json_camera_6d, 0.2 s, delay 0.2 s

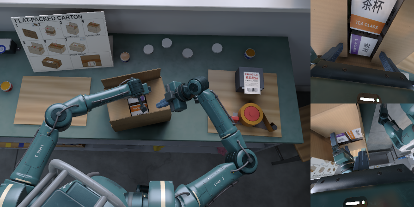R 19 7 1072, -65 34 68, 20 94 -29, 0. L -94 -45 1219, -7 7 99, -98 20 -9, 110. Base. Camera 1265, 0 -30 -95
{"right": {"position": [0.019, 0.007, 1.072], "rotation": [0.733, 0.055, 0.678, 0.196, 0.937, -0.288], "gripper": 0.000}, "left": {"position": [-0.094, -0.045, 1.219], "rotation": [0.207, 0.977, -0.053, -0.976, 0.202, -0.085], "gripper": 0.110}, "base": [0.000, 0.000, 0.000]}

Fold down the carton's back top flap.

{"right": {"position": [-0.004, 0.054, 1.087], "rotation": [0.726, 0.051, 0.686, 0.204, 0.936, -0.286], "gripper": 0.000}, "left": {"position": [-0.093, -0.046, 1.221], "rotation": [0.208, 0.977, -0.053, -0.976, 0.203, -0.082], "gripper": 0.110}, "base": [0.000, 0.000, 0.000]}
